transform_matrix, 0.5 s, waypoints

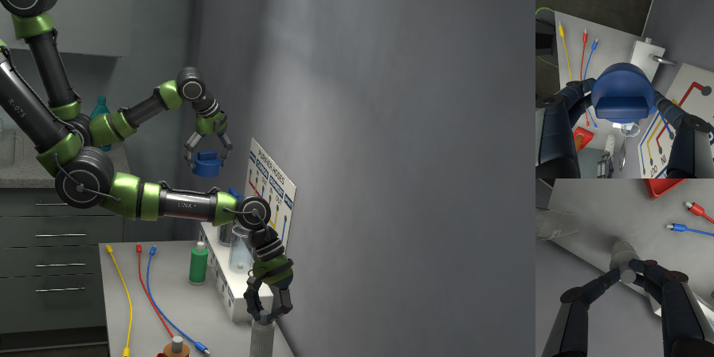R 715 -236 141, 0 0 -100, -83 56 0, 10, tips 0 -13 143, 12 14 146, -12 15 146. L 560 247 305, 0 0 -100, 92 39 0, 71, tips 0 43 145, 12 -45 146, -12 -46 146. Base. Camera 541 -1306 881, 12 92 -36, 99 -7 13
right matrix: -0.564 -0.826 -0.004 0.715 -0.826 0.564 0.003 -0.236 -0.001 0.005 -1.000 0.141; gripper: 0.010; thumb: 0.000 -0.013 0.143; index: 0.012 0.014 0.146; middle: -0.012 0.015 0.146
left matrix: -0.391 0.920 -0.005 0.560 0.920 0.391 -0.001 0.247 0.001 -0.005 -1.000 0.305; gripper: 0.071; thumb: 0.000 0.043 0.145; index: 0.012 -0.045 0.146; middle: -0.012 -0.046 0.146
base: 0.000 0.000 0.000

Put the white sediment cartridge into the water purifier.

right matrix: -0.570 -0.822 -0.017 0.655 -0.822 0.570 0.008 -0.149 0.003 0.019 -1.000 0.270; gripper: 0.000; thumb: 0.000 0.011 0.130; index: 0.012 -0.009 0.135; middle: -0.012 -0.008 0.135
left matrix: -0.391 0.920 -0.004 0.560 0.920 0.391 -0.002 0.247 0.000 -0.005 -1.000 0.305; gripper: 0.056; thumb: 0.000 0.008 0.136; index: 0.012 -0.017 0.142; middle: -0.012 -0.017 0.142
